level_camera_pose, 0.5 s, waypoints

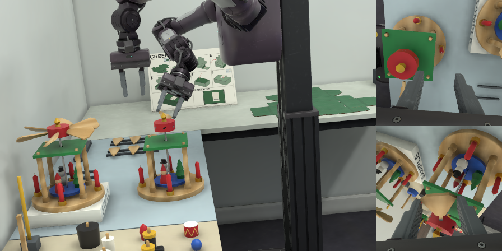R -108 433 1792, -36 67 -65, 87 50 4, 46. L -189 326 1628, 0 100 0, -100 0 -2, 40. Base. Camera 649, -2 26 96, 100 9 0
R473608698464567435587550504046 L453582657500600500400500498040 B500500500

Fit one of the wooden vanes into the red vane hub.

R473608694464567435587550504036
